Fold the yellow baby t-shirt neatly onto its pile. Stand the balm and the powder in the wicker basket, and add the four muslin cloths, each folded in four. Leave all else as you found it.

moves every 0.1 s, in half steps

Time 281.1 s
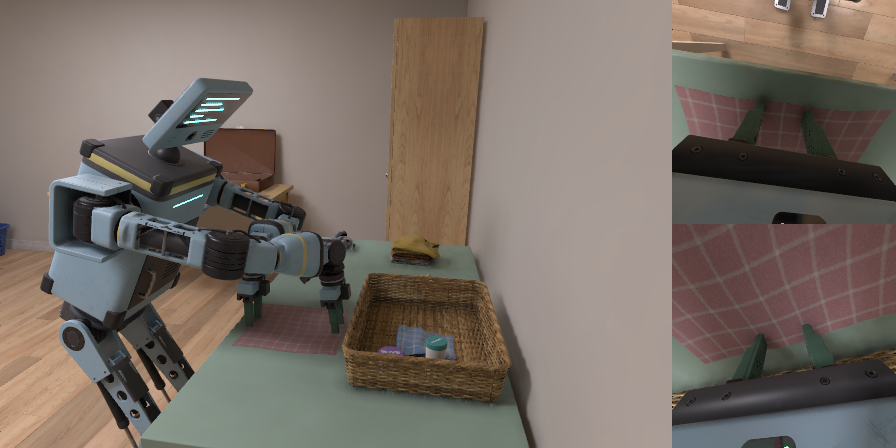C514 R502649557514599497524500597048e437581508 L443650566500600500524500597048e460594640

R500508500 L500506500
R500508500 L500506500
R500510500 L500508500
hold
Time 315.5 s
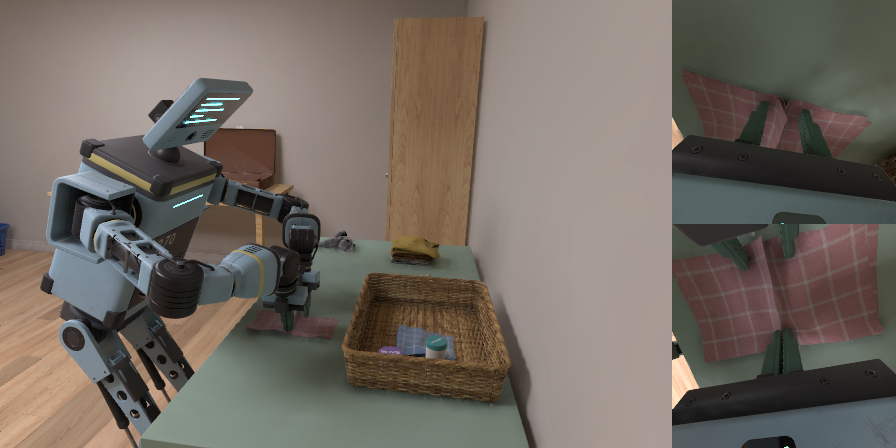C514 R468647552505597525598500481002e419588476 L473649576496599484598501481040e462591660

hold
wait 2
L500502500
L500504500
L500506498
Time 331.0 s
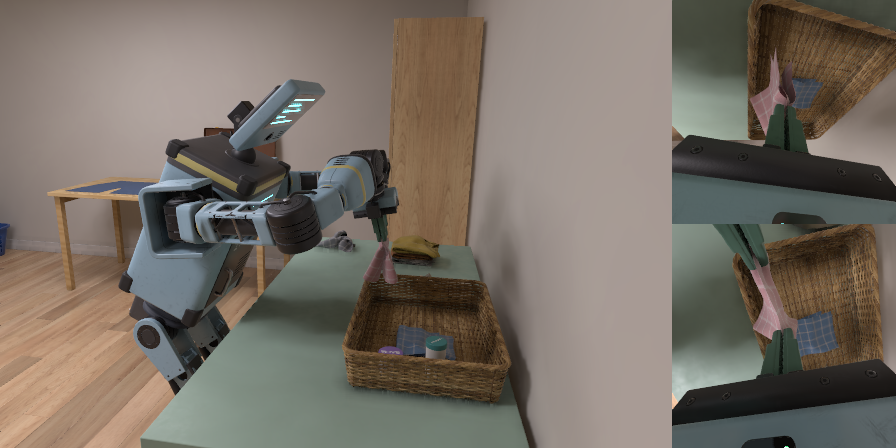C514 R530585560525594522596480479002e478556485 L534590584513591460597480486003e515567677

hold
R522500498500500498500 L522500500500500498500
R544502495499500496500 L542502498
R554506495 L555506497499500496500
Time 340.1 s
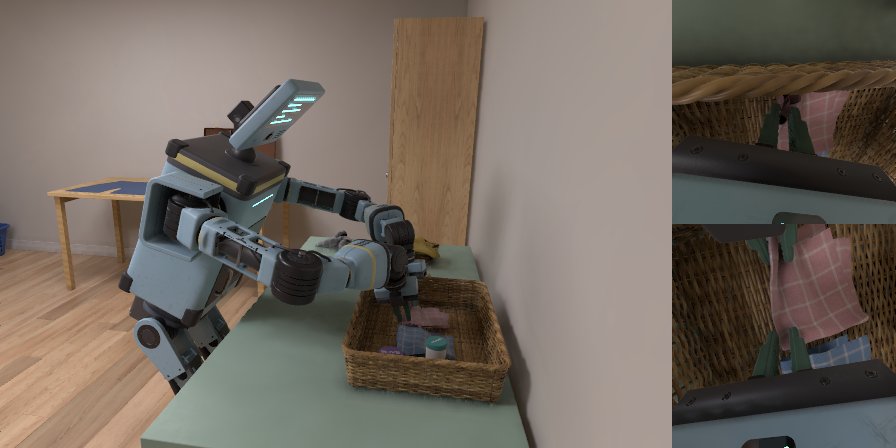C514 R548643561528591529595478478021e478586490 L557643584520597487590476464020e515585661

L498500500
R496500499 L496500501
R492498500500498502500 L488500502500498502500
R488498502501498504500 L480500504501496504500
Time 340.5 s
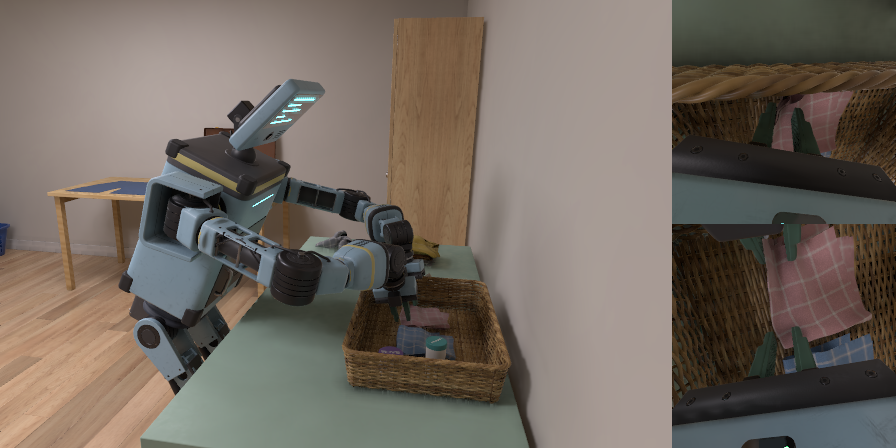C514 R547643561527592530595479478022e478586489 L555643584520597488591477465022e515585661

R484498503501498504500 L475498505499496506500
R482500504501500504500 L469500506499496506500
R484498503501500504500 L471500506501496506500
R486496503501500504503 L478498504501496506503
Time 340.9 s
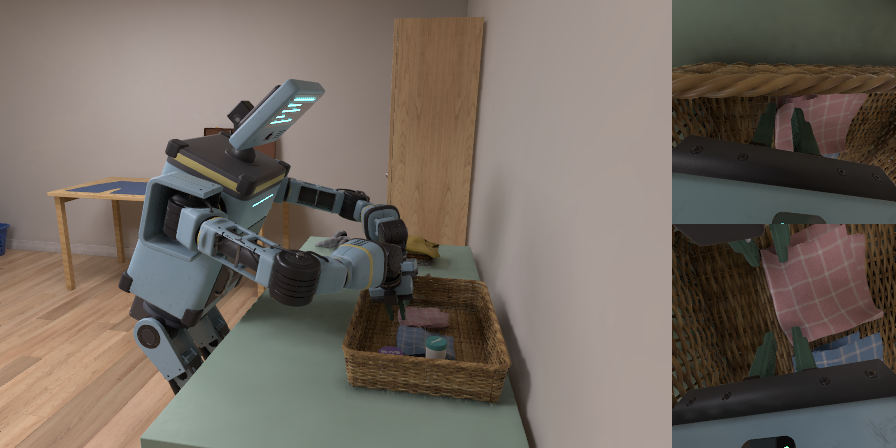C514 R544642562524592530596482478022e478586488 L550643585516598488593481467022e515586664

R492490502 L488490502501496504500
R498484500500500502506 L494482501500494502505
R500470500 L498470500e505480505
R502460500 L500460500498496500500e505474505
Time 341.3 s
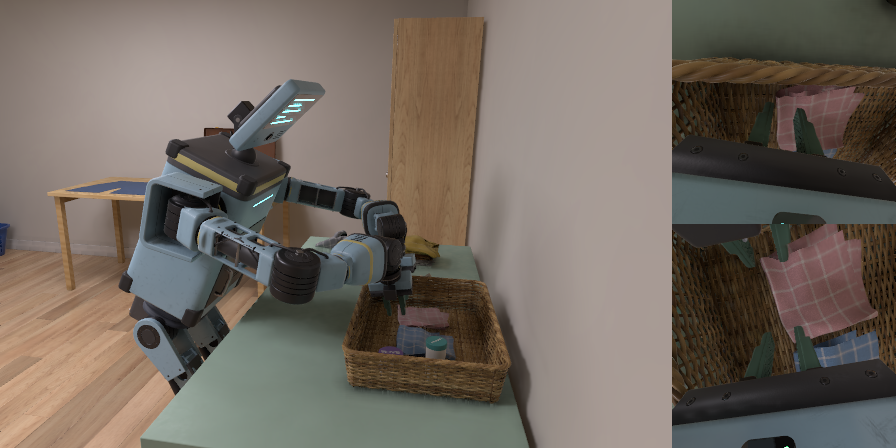C514 R543638562523592531596483478028e478584488 L548638586515598489594482471028e515584664

R500454500 L498452500498496500500
R500452500500498500506 L498448500498494500506
R496452493498496500500 L498450502498490502500
R496446482496494499503 L499446506496488503503
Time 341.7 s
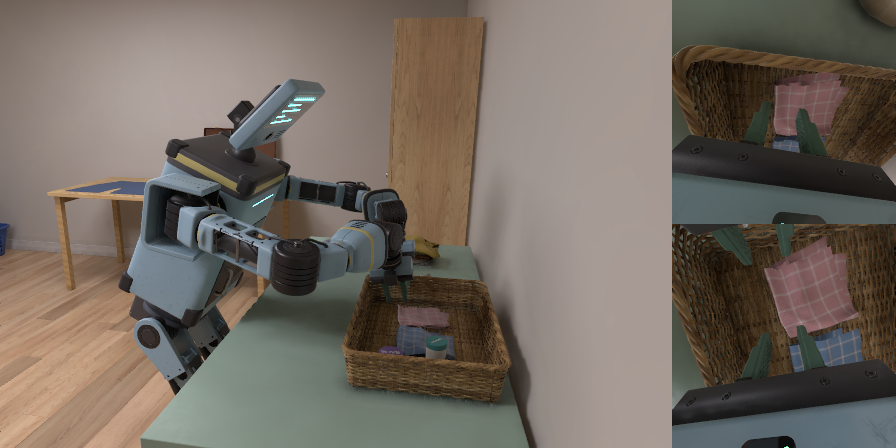C514 R542627561523593530596483480037e478579487 L548627586515598488596482477037e516579665

R492440469496494499500 L498438511493486504500
R486436460496494499503 L497436517493484504504
R484428452496492499500 L498430519493486504500
R485430448496492499500 L496432519495486503500
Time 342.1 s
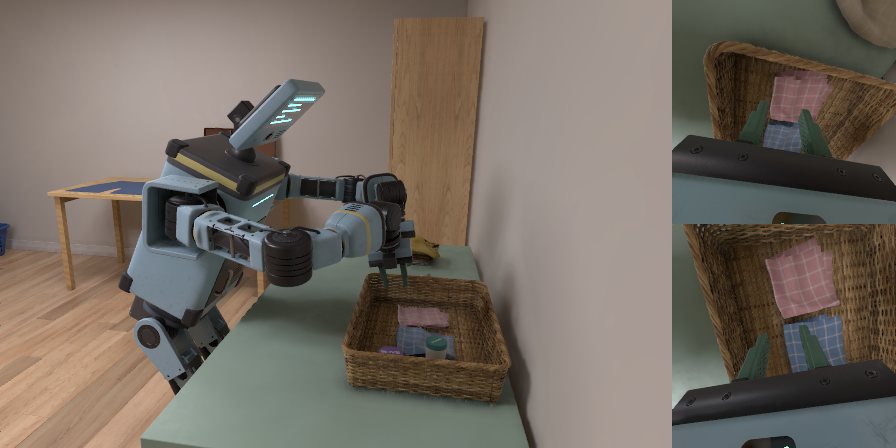C514 R540613552523593528597481486040e475572481 L547613590514598484598484488041e516574669

R491456465 L496456513
R496486489
R500502500498500500500 L502500502500500502500
hold
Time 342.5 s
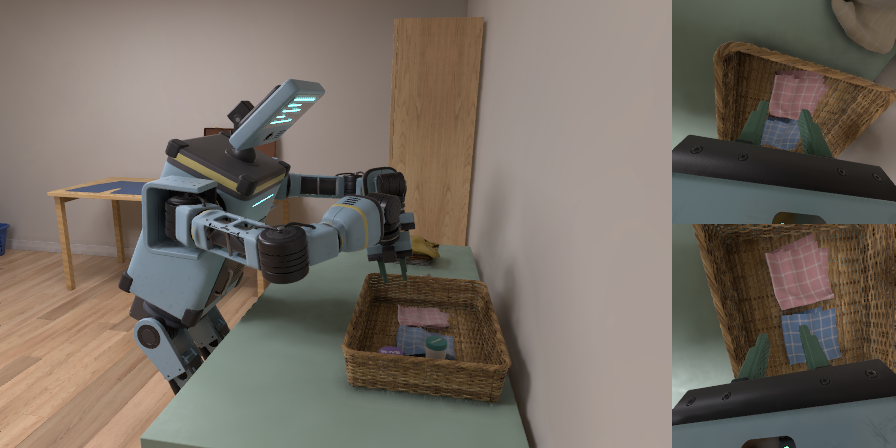C514 R539609549523593527597480487040e473570478 L547609591514598484598484491041e516572671

L500500500
hold
hold
L522500530505510497500e498490519
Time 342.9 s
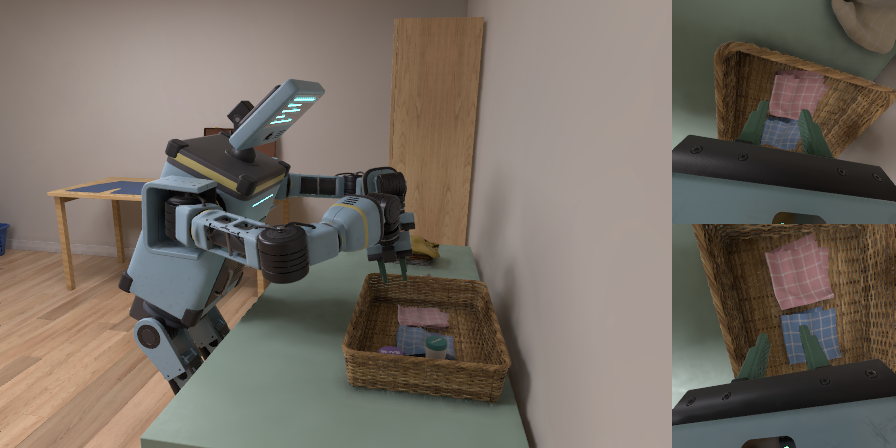C514 R539609549523594527597480487040e473570478 L547609591514598484598484489041e516572671

L545500560511522494500e495486534
L556500575513526493500e493486536
L553502571515526493503
L552502565515526493500
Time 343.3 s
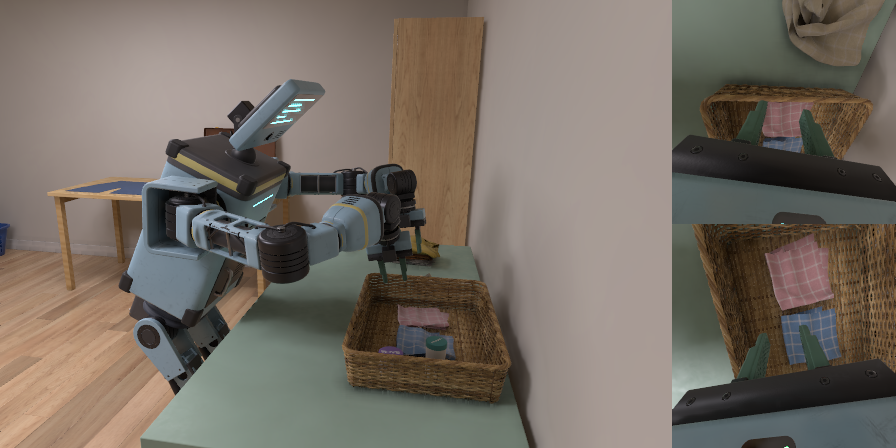C514 R539609549523594527597480487040e473570478 L558609606516598491593482469044e515569678

L551500561515526493500
L551500559515526493500
L548500556515526493500
L547500550515526493500
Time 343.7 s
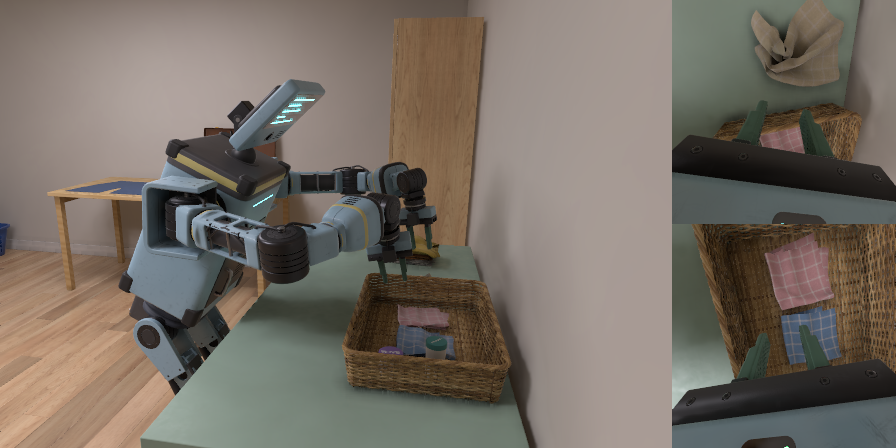C514 R539609549523594527597480487040e473570478 L569609619519598498585482450044e514568681

L548500545515526493500
L547504542513522495500
L545508540512520498500
L544514536512518498500
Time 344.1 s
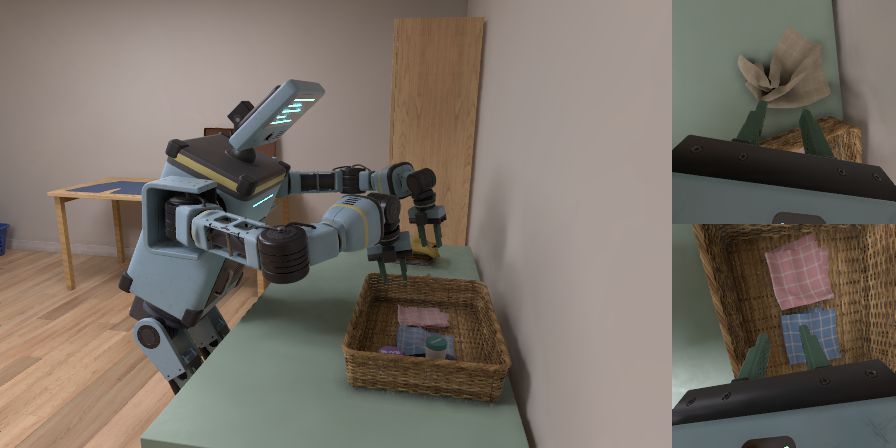C514 R539609549523594527597480487040e473570478 L579610628522598504575486435044e514567681

L544520534512516498500
L541528533510516498500
L541532531510518498500
L541538531512518498500
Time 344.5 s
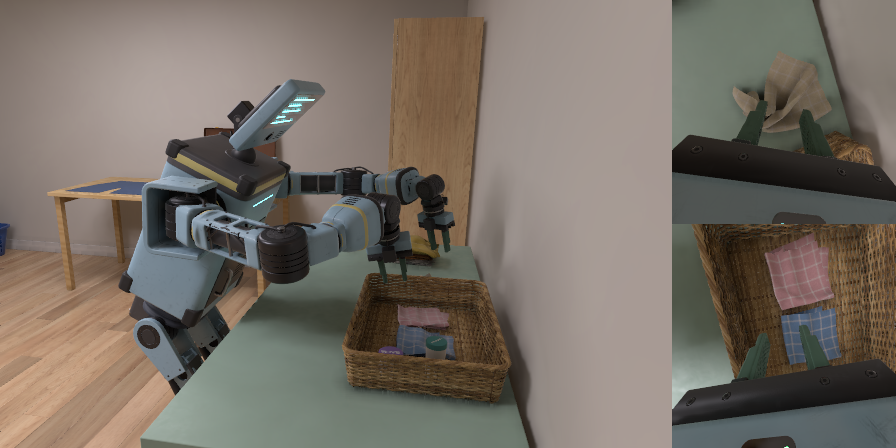C514 R539609549523594527597480487040e473570478 L588616635523597508565491425044e515568678

L542542528512518498500
L539546523512516498500e505510476
L539546521512516498500
L540548518510518498500
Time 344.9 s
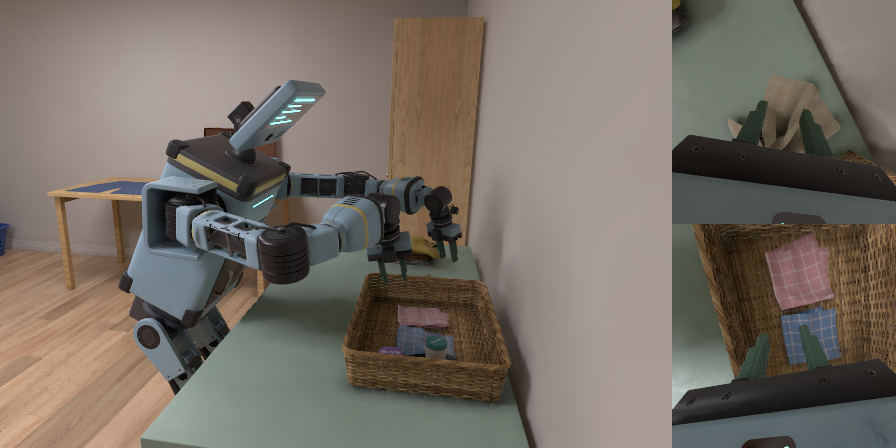C514 R539609549523594527597480487040e473570478 L596626640525596513555497417044e516571673

R500498500 L536548515510516498500
L522532508508510498500
hold
L500498500500500498500
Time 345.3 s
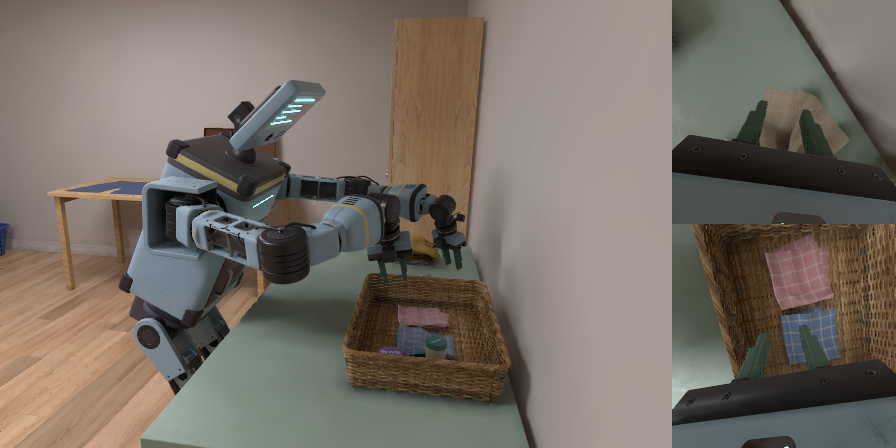C514 R539609549523594527597480487040e473570478 L600632642527595516550500413044e517574667

hold
hold
L507524505500502500500
L512548510500502502500
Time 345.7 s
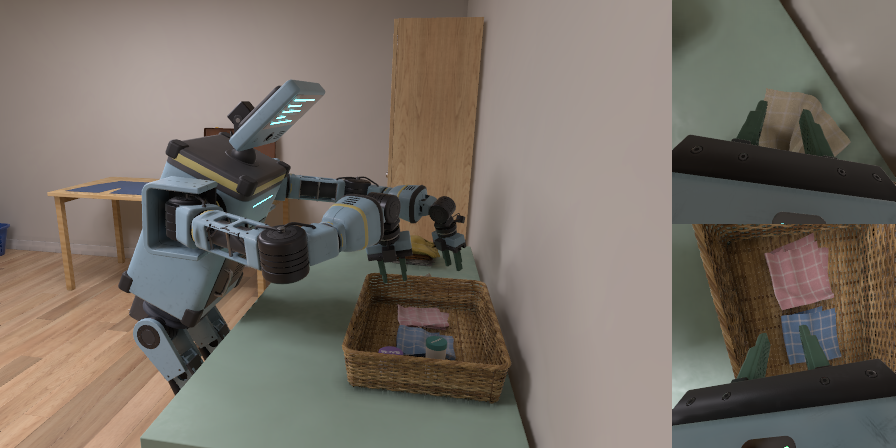C514 R539609549523594527597480487040e473570478 L601635643527595515549500413044e517575667

L512556510498502502500
L512544508498504500500
L507536507500504502500
L503530504500502502500
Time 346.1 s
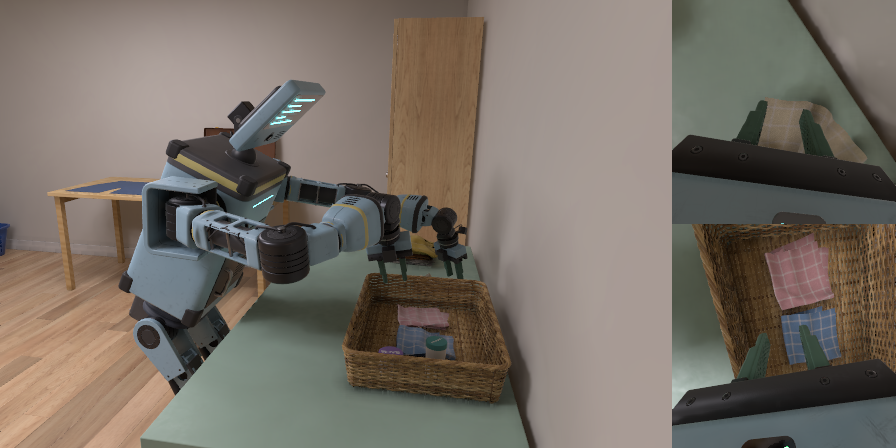C514 R539609549523594527597480487040e473570478 L603644644526596514547500412044e517580661

L502524500
L502518502
L500512500
L500510500
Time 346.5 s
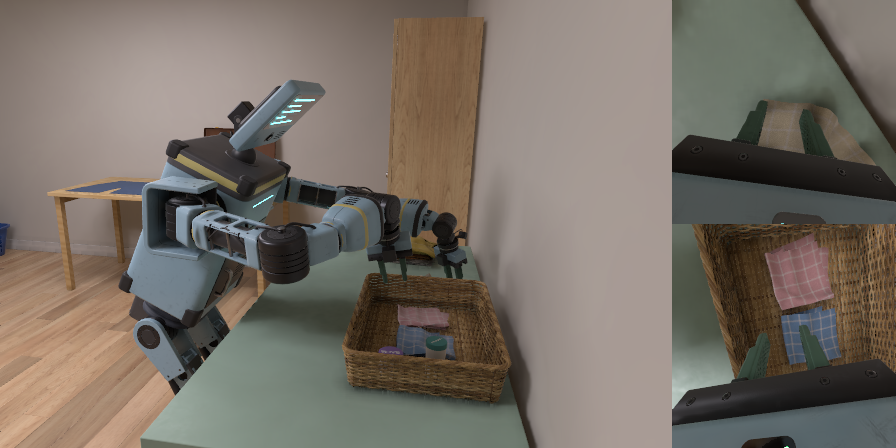C514 R539609549523594527597480487040e473570478 L603648644526596514547500412044e516582659

L500506500
L500504500
hold
L500502500
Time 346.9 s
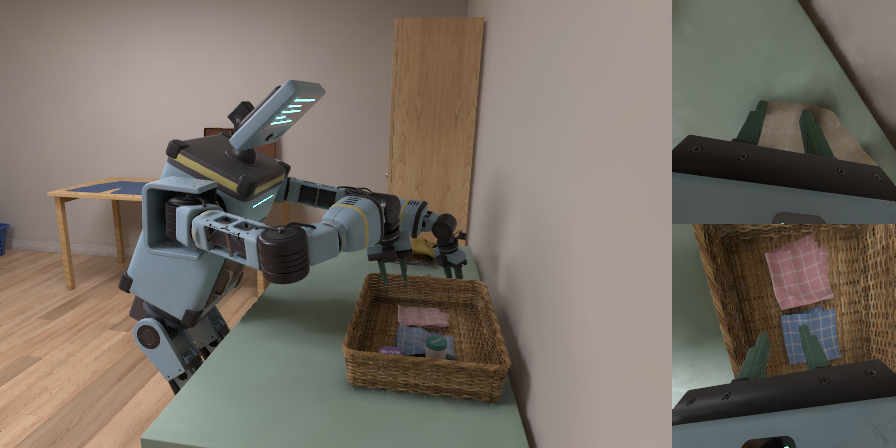C514 R539609549523594527597480487040e473570478 L603648644526596514547500412044e516583658

hold
hold
hold
L500504502
L502506502
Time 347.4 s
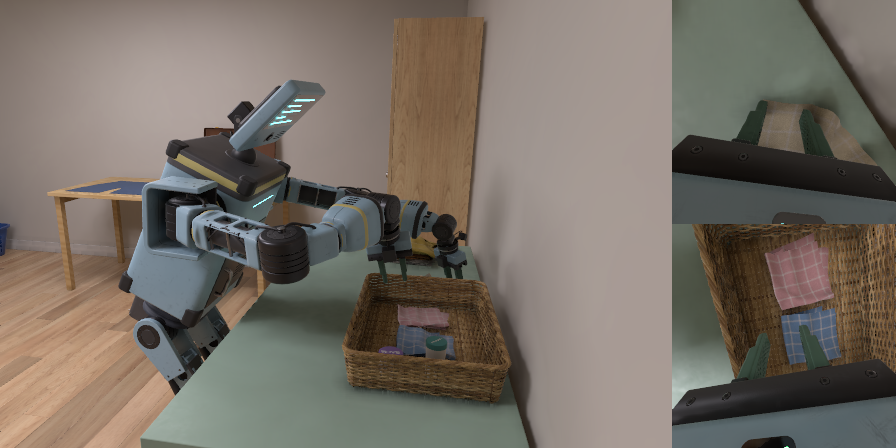C514 R539609549523594527597480487040e473570478 L603649644526596514547500412044e516583658

L502508502
L502510502
hold
hold
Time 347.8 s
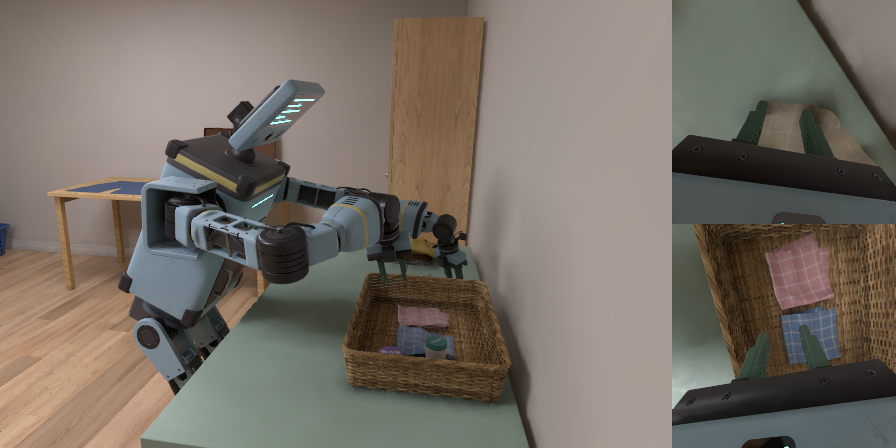C514 R539609549523594527597480487040e473570478 L603649644526596514547500412044e516583656

hold
L500508500500502500493
hold
L500508502498500500500
hold
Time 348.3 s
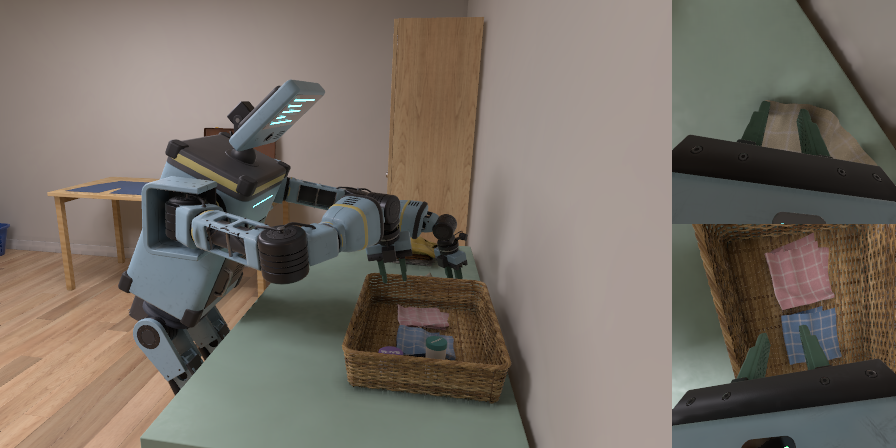C514 R539609549523594527597480487040e473570478 L603649644526596514547500412037e516583657

L500510500500500500495
hold
L502510500500500500494
hold
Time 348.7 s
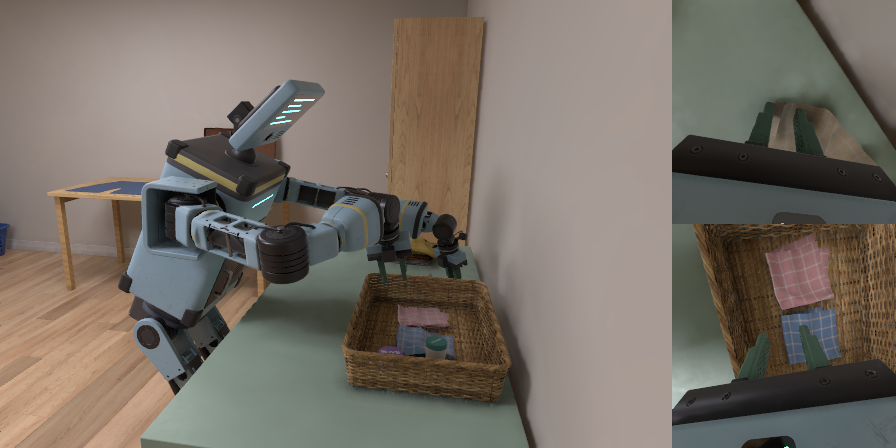C514 R539609549523594527597480487040e473570478 L603649645526596514547500412026e516583656

L500508498498500500494
hold
L500510500500500500494
hold
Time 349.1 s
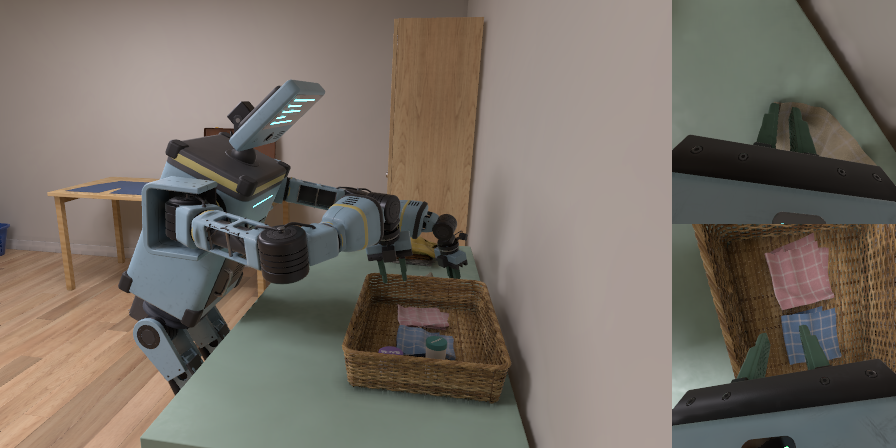C514 R539609549523594527597480487040e473570478 L603649645526596514547500412015e516583656

L500510500500500500495
hold
L498510500498500500496
hold
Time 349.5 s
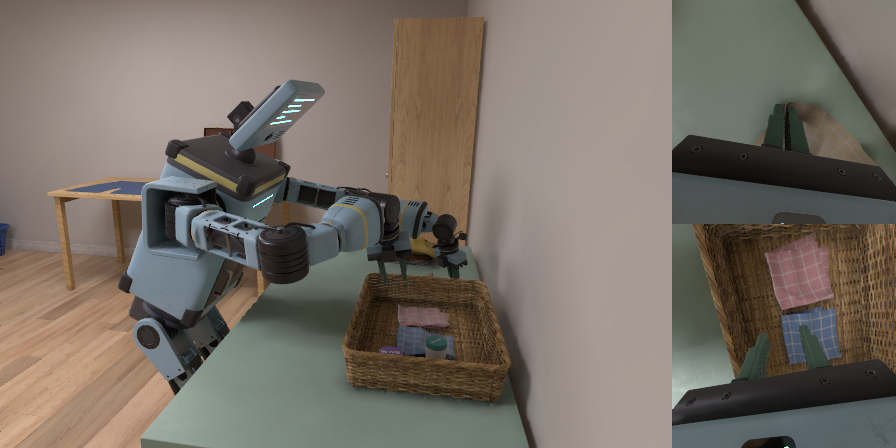C514 R539609549523594527597480487040e473570478 L604649644526596514547500412005e516583657

hold
L500510500500500502500
hold
hold
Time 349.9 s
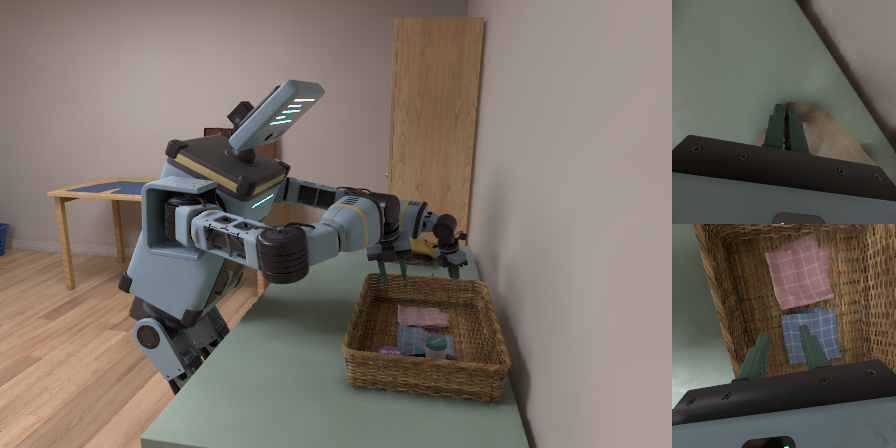C514 R539609549523594527597480487040e473570478 L604649644526596514547500412004e516583656

hold
hold
hold
hold
hold
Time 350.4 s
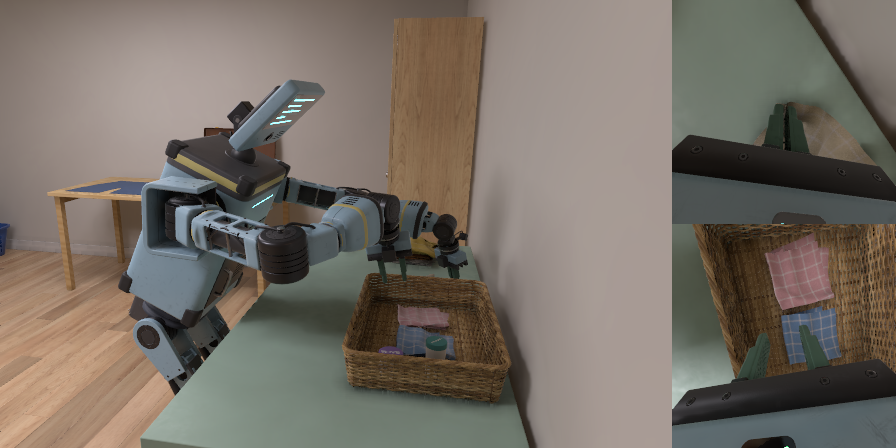C514 R539609549523594527597480487040e473570478 L604649644526596514547500412004e516583656

hold
hold
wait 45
L500504500
L498508500
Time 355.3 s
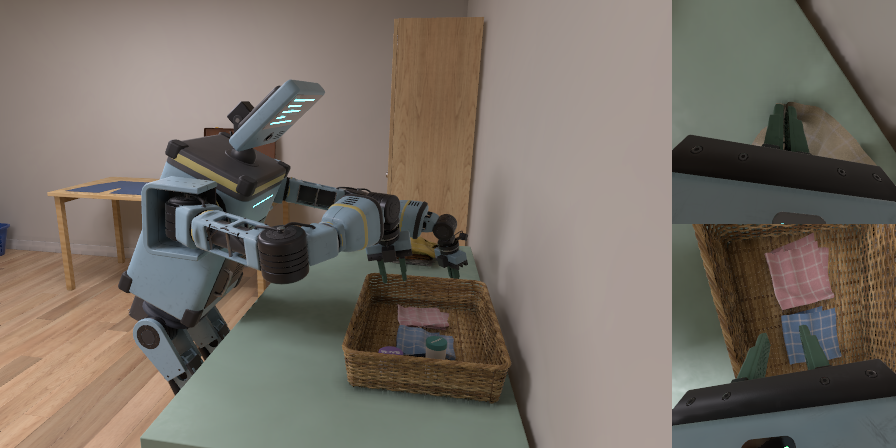C514 R539609549523594527597480487040e473570478 L604649644526596513547500412004e516583656

hold
L496506501500500500495
L496504501
hold
